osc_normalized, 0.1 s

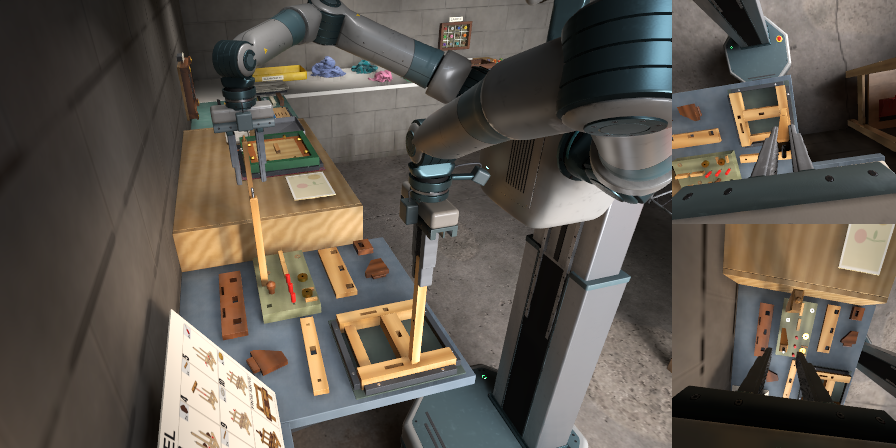R 664 -194 340, 0 1 -100, -100 -2 0, 44. L 395 166 258, 0 0 -100, 1 100 0, 17. Base. Camera 704 771 759, -21 -84 -50, -97 26 -3

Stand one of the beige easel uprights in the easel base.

[0.000, 0.000, 0.000, 0.000, 0.000, 0.000, 0.32, 0.000, -0.001, -0.019, 0.000, 0.000, 0.000, 0.99, 0.000, 0.000, 0.000]
